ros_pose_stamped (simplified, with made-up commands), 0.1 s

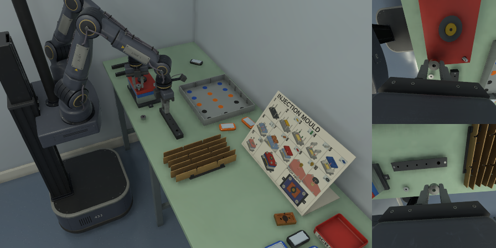R 428 -365 160, 0 0 -100, 0 -100 0, 25. L 384 -92 122, 0 0 -100, 98 -18 0, 27. Base. Camera 66 -1402 1058, 30 68 -67, 91 -41 0
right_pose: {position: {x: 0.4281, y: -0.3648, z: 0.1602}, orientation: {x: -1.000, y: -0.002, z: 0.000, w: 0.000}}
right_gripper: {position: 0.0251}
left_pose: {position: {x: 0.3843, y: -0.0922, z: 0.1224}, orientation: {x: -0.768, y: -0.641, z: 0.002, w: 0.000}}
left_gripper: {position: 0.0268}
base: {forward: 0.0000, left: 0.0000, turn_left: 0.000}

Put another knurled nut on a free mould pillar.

right_pose: {position: {x: 0.4280, y: -0.3648, z: 0.1603}, orientation: {x: -1.000, y: -0.002, z: 0.000, w: 0.000}}
right_gripper: {position: 0.0000}
left_pose: {position: {x: 0.3843, y: -0.0926, z: 0.1182}, orientation: {x: -0.767, y: -0.641, z: 0.002, w: 0.001}}
left_gripper: {position: 0.0003}
base: {forward: 0.0000, left: 0.0002, turn_left: 0.000}
